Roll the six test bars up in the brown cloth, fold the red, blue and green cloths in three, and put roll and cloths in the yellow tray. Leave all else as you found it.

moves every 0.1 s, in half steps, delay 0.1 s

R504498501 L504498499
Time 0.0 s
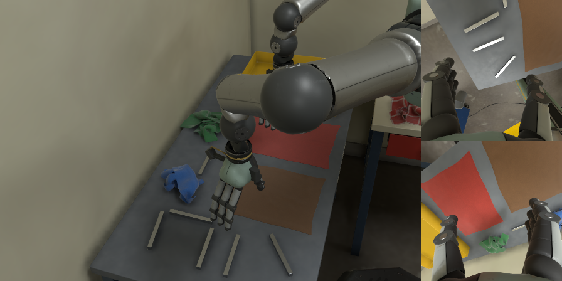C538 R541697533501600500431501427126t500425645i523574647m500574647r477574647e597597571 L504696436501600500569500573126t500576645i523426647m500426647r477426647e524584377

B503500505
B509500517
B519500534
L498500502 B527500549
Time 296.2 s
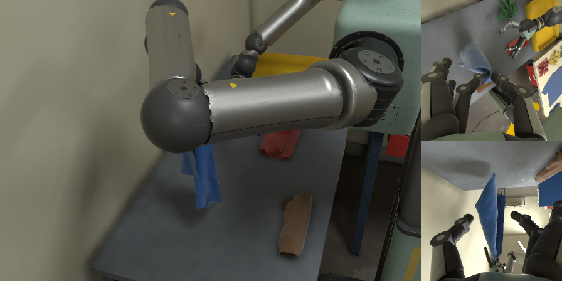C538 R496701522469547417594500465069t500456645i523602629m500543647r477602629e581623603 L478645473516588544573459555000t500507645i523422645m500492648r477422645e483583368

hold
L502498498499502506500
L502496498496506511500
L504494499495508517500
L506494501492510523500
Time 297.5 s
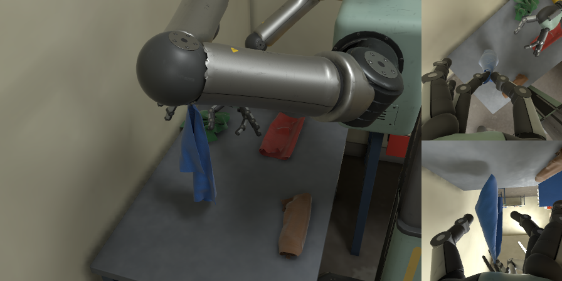C538 R496701522469547417594500465069t500456645i523602629m500543647r477602629e581623603 L479643473482593530591504542000t500507645i523422645m500492648r477422645e483567379

L506496499491508527500e508458536
L506498499492506525500e514448539
L504498499490506525500e519444546
L506500499490508525500e520446552
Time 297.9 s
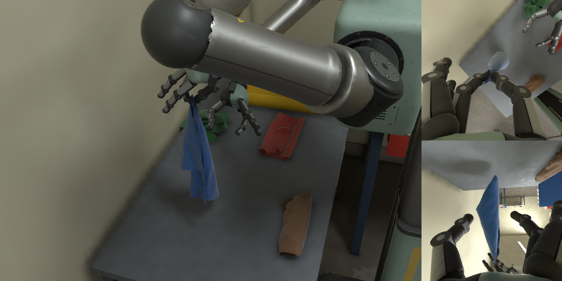C538 R496701522469547417594500465069t500456645i523602629m500543647r477602629e581623603 L479642473465590526590525535000t500507645i523422645m500492648r477422645e486557387

L506504499490506525500
L504508499492506525500e514460559
L502524498495504515500e514472551
L502536498497502506500e500494538
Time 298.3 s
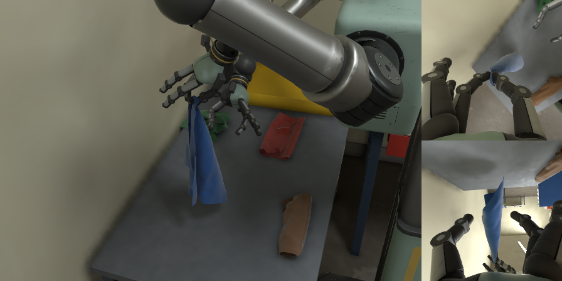C538 R496701522469547417594500465069t500456645i523602629m500543647r477602629e580623603 L479645474452585522586541530000t500507645i523422645m500492648r477422645e489548399

L503544496e485516530
L501542496
L501534496
L503524496
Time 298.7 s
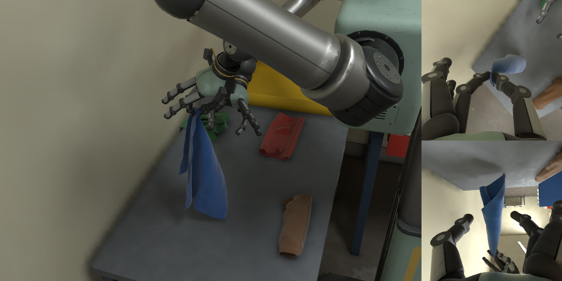C538 R496701522469547417594500465069t500456645i523602629m500543647r477602629e580623603 L479654474452585521586541529000t500507645i523422645m500492648r477422645e486551404

L505512497
hold
hold
hold
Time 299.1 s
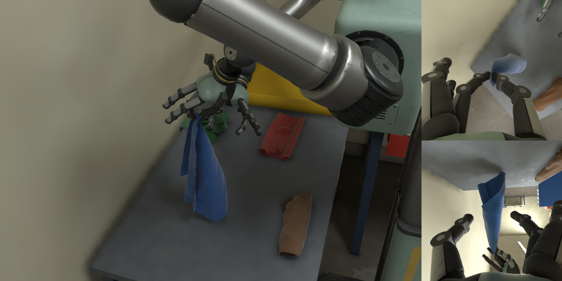C538 R496701522469547417594500465069t500456645i523602629m500543647r477602629e581623603 L480656474452585521586541529000t500507645i523422645m500492648r477422645e485552406

hold
hold
L500498498
L499498496
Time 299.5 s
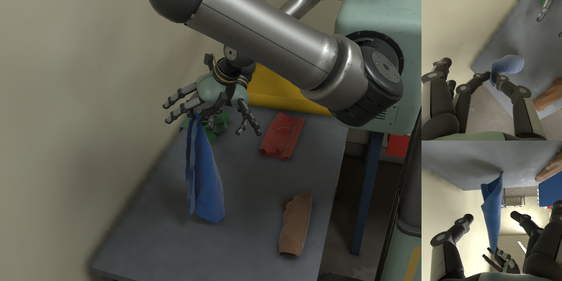C538 R496701522469547417594500465069t500456645i523602629m500543647r477602629e581623603 L479656474452585521586541529000t500507645i523422645m500492648r477422645e485552405

hold
hold
hold
L502498498
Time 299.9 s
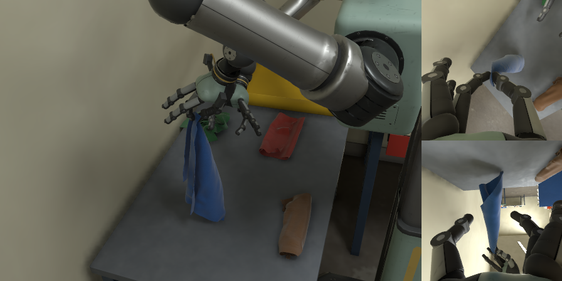C538 R496701522469547417594500465069t500456645i523602629m500543647r477602629e581623603 L479656473452585521586541529000t500507645i523422645m500492648r477422645e485552405

hold
hold
hold
hold
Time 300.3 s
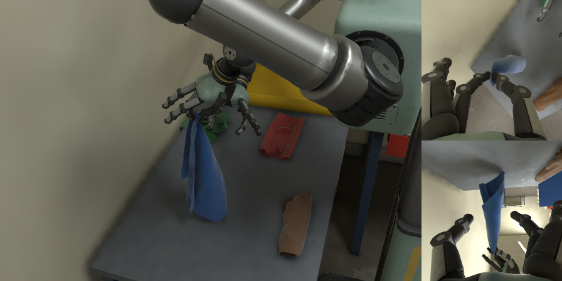C538 R496701522469547417594500465069t500456645i523602629m500543647r477602629e581623603 L479655474452585521586541529000t500507645i523422645m500492648r477422645e485552405

hold
hold
hold
hold
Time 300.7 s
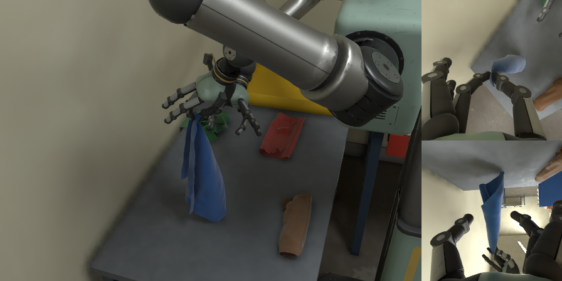C538 R496701522469547417594500465069t500456645i523602629m500543647r477602629e581623603 L479655474452585521586541529000t500507645i523422645m500492648r477422645e485552405

hold
hold
hold
hold
